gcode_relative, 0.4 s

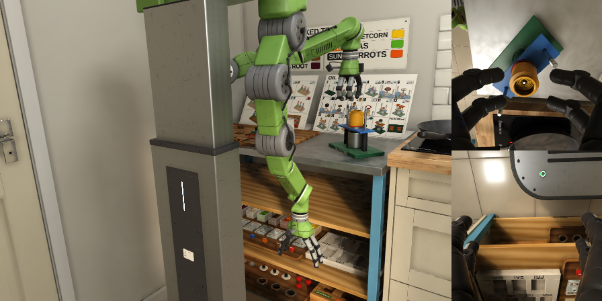R 211 -182 513, 0 0 -100, 0 100 0, 126, tips 18 -74 147, 18 74 147, -18 74 147, -18 -74 147. L 489 -241 1059, 2 0 -100, 100 7 2, 48, tips 19 32 132, 18 -32 131, -18 -32 132, -18 32 132. Base. Camera -861 -775 1247, 73 63 -25, 64 -76 -6

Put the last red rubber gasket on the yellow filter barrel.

T1 G91 G1 X0.0 Y0.4 Z0.1
T2 G91 G1 X0.7 Y101.8 Z-32.8 A-2.0 B-0.5 C15.2 S45.8
T2 M100 (index) 0.0 -1.3 0.0
T2 M100 (middle) 0.0 -1.3 0.0
T2 M100 (ring) 0.0 0.6 -0.9
